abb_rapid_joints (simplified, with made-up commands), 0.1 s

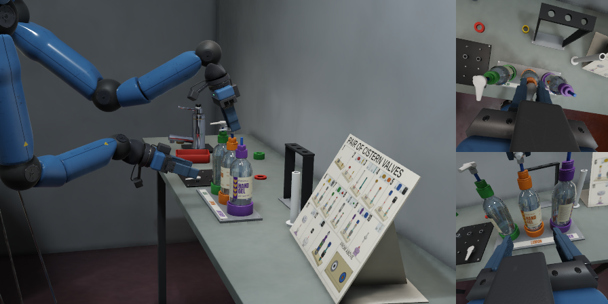R joints -39 2 95 -54 -47 59, 570 17 936, 94 0 -34, 0 -100 1, 85. L joints -20 46 74 -7 -101 19, 698 15 1062, 35 0 -94, 1 -100 0, 23. Torso joints 706. Base. Camera 237 -1655 1383, 25 94 -23, 97 -25 2
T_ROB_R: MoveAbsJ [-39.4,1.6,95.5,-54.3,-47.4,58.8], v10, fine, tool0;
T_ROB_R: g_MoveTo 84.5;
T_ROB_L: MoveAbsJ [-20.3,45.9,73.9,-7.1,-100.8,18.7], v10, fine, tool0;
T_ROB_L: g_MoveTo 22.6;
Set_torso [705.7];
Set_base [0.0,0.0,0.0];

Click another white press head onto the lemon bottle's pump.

T_ROB_R: MoveAbsJ [-39.1,2.0,95.0,-53.9,-47.3,58.4], v20, fine, tool0;
T_ROB_L: MoveAbsJ [-20.1,45.8,71.3,-6.8,-99.4,18.7], v150, fine, tool0;
T_ROB_L: g_MoveTo 13.5;
Set_torso [704.5];
Set_base [-0.2,0.0,0.0];
